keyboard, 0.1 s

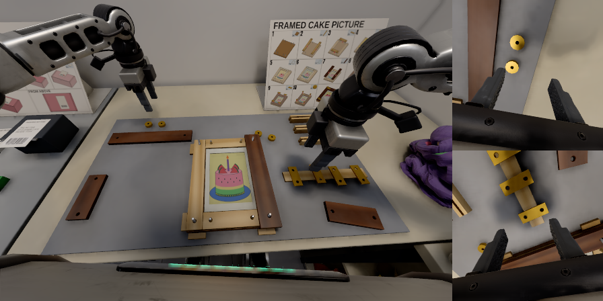R 206 293 209, 0 100 0, -16 0 -99, 60. L -256 309 443, 0 100 0, -6 0 100, 62. Base. Head 2 53. Camera 407, 0 80 60, 100 0 0

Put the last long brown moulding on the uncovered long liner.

B -5 0 0.0
